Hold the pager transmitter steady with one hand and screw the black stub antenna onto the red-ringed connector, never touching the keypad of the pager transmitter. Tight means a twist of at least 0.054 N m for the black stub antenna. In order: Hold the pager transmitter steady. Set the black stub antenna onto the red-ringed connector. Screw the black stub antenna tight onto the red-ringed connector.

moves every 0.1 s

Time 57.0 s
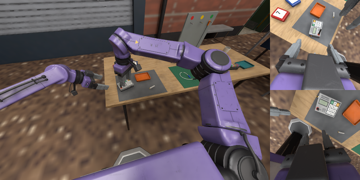C550 R487595340500600500551500586047e567551318 L453602346561567542556500417093e376561251

hold
hold
hold
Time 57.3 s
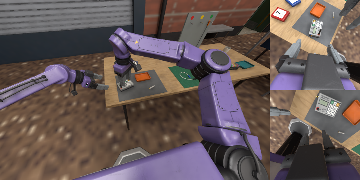C550 R487595340500600500551500586047e567551318 L453602346561567542556500417093e376561252

done
